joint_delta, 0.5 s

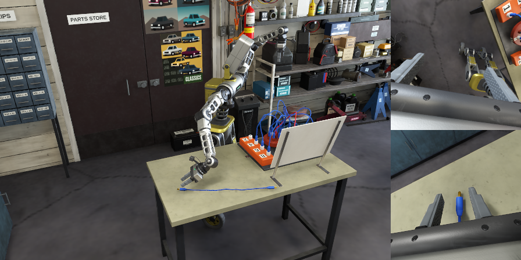R joints 29 90 -83 53 75 -74 -51, 41 -784 61, -71 -36 -60, -46 89 0, 46. L joints -4 134 34 83 135 -115 19, 326 359 522, 0 0 -100, 0 -100 0, 110. Torso joints 478. Base. Camera 768 -2093 1151, -39 80 -45, 91 42 -4

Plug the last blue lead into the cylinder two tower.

R484455492448508522497483 L500499500500500500500500 B500500500
